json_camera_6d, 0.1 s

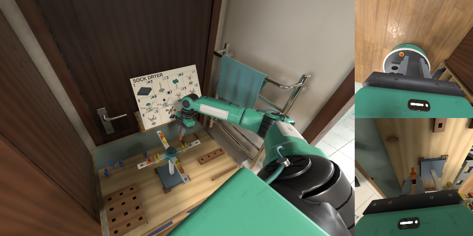R 19 88 876, -22 81 54, 54 57 -62, 11. L -290 956 359, 0 75 66, -63 -51 58, 30. Base. Head -38 42. Camera 1657, 0 -75 -66
{"right": {"position": [0.019, 0.088, 0.876], "rotation": [0.813, -0.157, 0.561, 0.540, 0.566, -0.623], "gripper": 0.011}, "left": {"position": [-0.290, 0.956, 0.359], "rotation": [-0.775, 0.421, -0.472, -0.632, -0.513, 0.580], "gripper": 0.030}, "base": [0.000, 0.000, 0.000], "head": [-0.656, 0.725]}

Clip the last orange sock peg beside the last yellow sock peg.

{"right": {"position": [0.031, 0.063, 0.823], "rotation": [0.835, -0.128, 0.535, 0.502, 0.575, -0.646], "gripper": 0.007}, "left": {"position": [-0.290, 0.956, 0.359], "rotation": [-0.775, 0.422, -0.471, -0.632, -0.513, 0.581], "gripper": 0.030}, "base": [0.000, 0.000, 0.000], "head": [-0.655, 0.726]}
